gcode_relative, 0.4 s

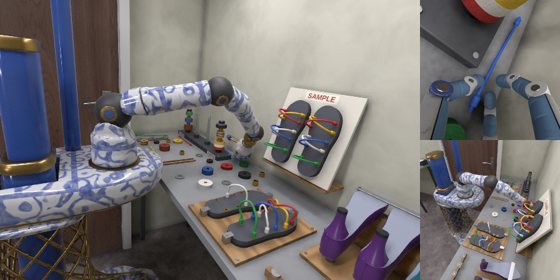R 688 136 25, 24 67 -70, 93 4 35, 20, tips 0 -18 147, 16 9 147, -16 9 147. Base. Camera -50 -770 451, 50 82 -29, 86 -50 9

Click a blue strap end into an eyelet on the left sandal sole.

G91 G1 X-0.2 Y0.8 Z-2.5 A0.0 B0.0 C0.0 S20.7
